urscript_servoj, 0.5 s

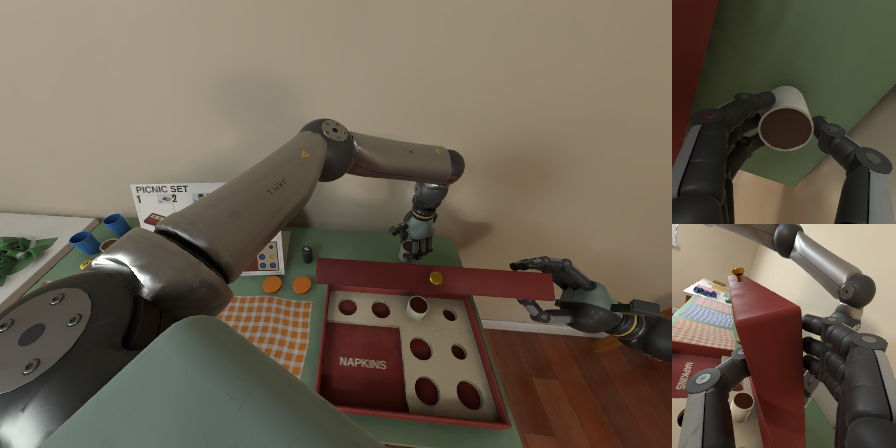R joints 42 55 -51 90 -38 67 106, 513 -135 284, -13 98 17, 89 4 46, 32, tips 0 -25 145, 23 24 147, 0 24 146, -23 25 147. L joints 94 7 -117 57 -69 17 14, 648 92 86, 0 1 -100, 63 78 1, 47, tips 0 35 144, 23 -17 146, 0 -30 146, -23 -22 147. Torso joints 774. Base. Head 32 46. Camera 125 40 682, 59 37 -72, 52 -85 0
servoj([0.7332, 0.9549, -0.8838, 1.5680, -0.6598, 1.1720, 1.8485]) # right
rq_move(191) # right
set_thumb([0.000, -0.025, 0.145]) # right
set_index([0.023, 0.024, 0.147]) # right
set_middle([0.000, 0.024, 0.146]) # right
set_ring([-0.023, 0.025, 0.147]) # right
servoj([1.6458, 0.1176, -2.0478, 0.9996, -1.2122, 0.3042, 0.2414]) # left
rq_move(161) # left
set_thumb([0.000, 0.035, 0.144]) # left
set_index([0.023, -0.017, 0.146]) # left
set_middle([0.000, -0.030, 0.146]) # left
set_ring([-0.023, -0.022, 0.147]) # left
set_torso([0.774])
set_base([0.000, 0.000, 0.0000])
set_head([0.5507, 0.7986])

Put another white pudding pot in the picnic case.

servoj([0.7376, 0.9556, -0.8876, 1.5654, -0.6623, 1.1752, 1.8463]) # right
rq_move(194) # right
set_thumb([0.000, -0.024, 0.145]) # right
set_middle([0.000, 0.023, 0.146]) # right
set_ring([-0.023, 0.024, 0.146]) # right
servoj([1.7432, 0.3736, -2.0232, 1.3195, -1.2369, 0.2449, 0.3748]) # left
rq_move(191) # left
set_thumb([0.000, 0.022, 0.142]) # left
set_index([0.023, -0.012, 0.144]) # left
set_middle([0.000, -0.024, 0.146]) # left
set_ring([-0.023, -0.014, 0.145]) # left
set_base([0.000, 0.000, -0.0005])
set_head([0.5479, 0.7981])
